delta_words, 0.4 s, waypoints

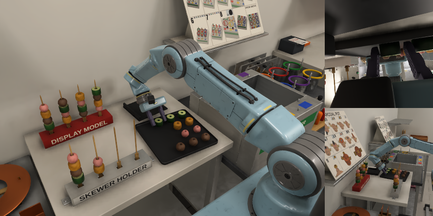R -30 647 829, 37 76 -53, 82 0 57, 41. Base. Camera 669, 0 57 82, 100 0 0

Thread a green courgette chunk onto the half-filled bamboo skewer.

R up 1 tipaway 0 close 13
